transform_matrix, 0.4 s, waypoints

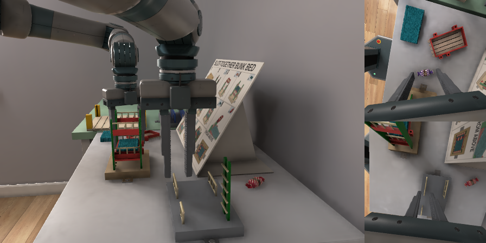R 583 -177 875, 0 0 -100, 100 0 0, 28. L 473 172 823, 0 0 -100, 92 39 0, 72. Base. Camera 527 -668 1085, 13 96 -23, 99 -13 0
right matrix: -0.004 1.000 -0.004 0.583 1.000 0.004 -0.002 -0.177 -0.002 -0.004 -1.000 0.875; gripper: 0.028
left matrix: -0.392 0.920 0.003 0.473 0.920 0.392 -0.002 0.172 -0.003 0.002 -1.000 0.823; gripper: 0.072
base: 0.000 0.000 0.000

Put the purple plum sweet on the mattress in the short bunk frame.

right matrix: -0.004 1.000 -0.003 0.583 1.000 0.004 -0.002 -0.177 -0.002 -0.003 -1.000 0.875
left matrix: -0.392 0.920 0.002 0.474 0.920 0.392 -0.002 0.171 -0.003 0.001 -1.000 0.815
